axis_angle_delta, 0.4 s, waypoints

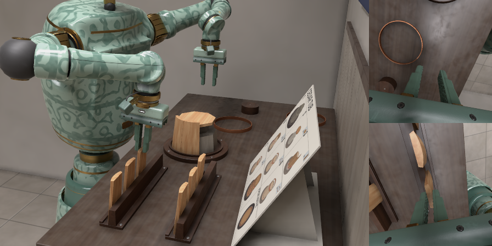R 429 -277 120, -10 -3 -99, -96 -26 10, 11. L 338 247 157, -1 -1 -100, -96 -26 1, 30. Base. Camera 1056 -1100 586, -48 80 -36, 85 52 2

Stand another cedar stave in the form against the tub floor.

right position: -0.1 0.4 2.3; gripper: 0.8
left position: 0.0 0.0 0.0
base: 0.0 0.0 0.0
